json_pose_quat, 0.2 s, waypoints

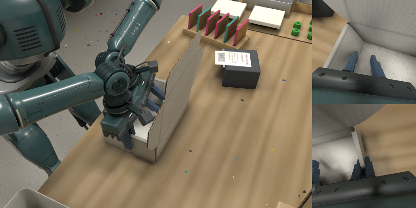R 483 -118 45, 14 1 -99, 7 -100 0, 9. L 485 50 37, 56 34 -76, 24 -94 -24, 36. Base. Camera 777 -485 660, -35 61 -71, 87 50 0
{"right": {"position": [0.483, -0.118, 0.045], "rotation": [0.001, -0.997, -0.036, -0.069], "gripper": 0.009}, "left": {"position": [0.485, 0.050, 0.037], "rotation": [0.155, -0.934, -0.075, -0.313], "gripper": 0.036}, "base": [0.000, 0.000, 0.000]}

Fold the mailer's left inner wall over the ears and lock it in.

{"right": {"position": [0.483, -0.121, 0.041], "rotation": [0.001, -0.997, -0.036, -0.067], "gripper": 0.000}, "left": {"position": [0.485, 0.068, 0.030], "rotation": [0.190, -0.925, -0.091, -0.316]}}
